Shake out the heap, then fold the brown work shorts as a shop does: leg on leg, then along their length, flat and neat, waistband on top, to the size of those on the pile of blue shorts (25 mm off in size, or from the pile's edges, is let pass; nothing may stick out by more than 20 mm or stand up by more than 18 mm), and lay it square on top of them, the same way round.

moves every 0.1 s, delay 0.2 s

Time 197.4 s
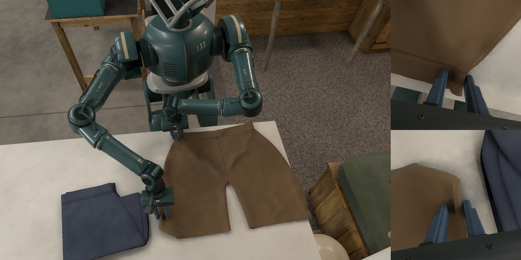C554 R469770345509594467401506490023e406694403 L481770436506600501401506489023e551704428

R500500499500500500491 L500503500500500501492
hold
hold
hold
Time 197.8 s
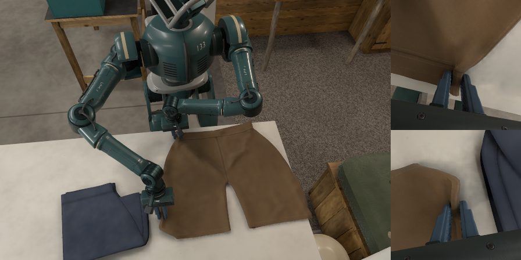C554 R469770344509594467401506490014e406694403 L481770436506600501401506489015e551703428

R500501500500500500495 L499503500500500500493
hold
hold
hold
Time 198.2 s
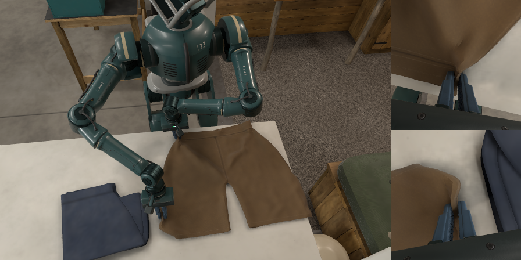C554 R469770344509594466401506490010e406694403 L481770436506600501401506489008e551703428

R500500500500500500495
R500500500500500500495
hold
hold
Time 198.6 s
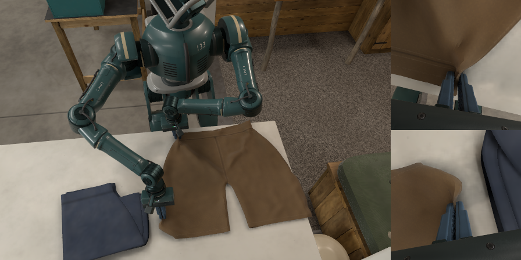C554 R469770345509594466401506490003e406694403 L481770436506600501401506489008e551703428

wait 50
R500501499
hold
hold
hold
R501490501 L500500500
R501479501 L500496500
R503475501e499485499 L501492501500500501500
R504476502501500501500 L501490501500500501495
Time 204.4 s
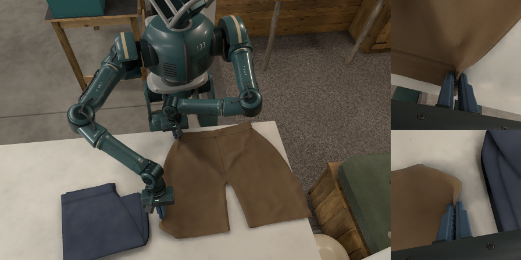C554 R470767345509594466401506490003e405693403 L481769436506600501401506489007e551703428

R506475502 L501490500
R506476502 L502491500
R507476503 L502491500
R508476503 L502490500
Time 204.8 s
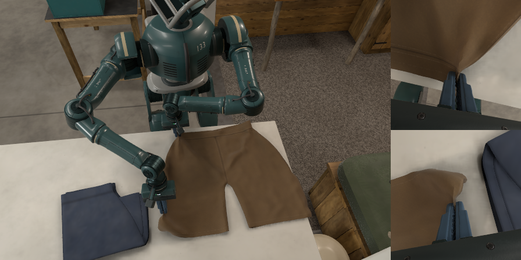C554 R472755345508594467401505490003e405686403 L481765436505600501401505489005e553701428

R509476502 L502490501500500501500
R510476503500500501500 L503490501500500502500
R512476503 L503490501
R515476503500500501500 L503490501500501501500
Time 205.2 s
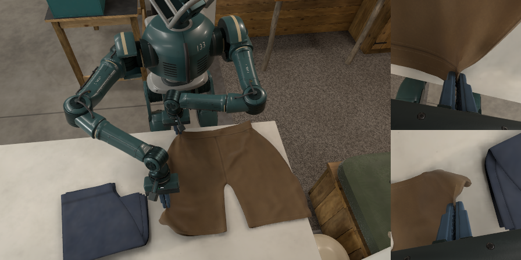C554 R475745346508594467401505490003e407683403 L482761436504600501401504489005e554699428

R516476504500501502500 L504490501500501501500
R519476505 L505490501500501502500
R521476504499501501500 L505490501500501502500
R521477504 L505490501500501501500
